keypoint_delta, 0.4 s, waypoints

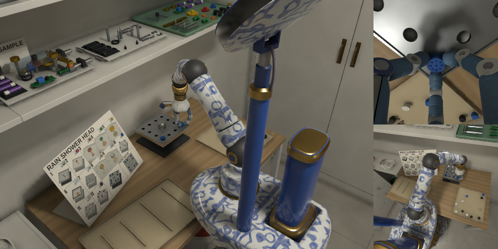R -47 1013 1407, 0 100 0, 37 0 93, 20, tips 0 -18 146, 16 9 146, -15 9 146. Base. Camera 1118, -1 59 81, 100 2 0

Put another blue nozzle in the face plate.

R500504500502501504498500496t500499500i501500500m499500500 B500500500
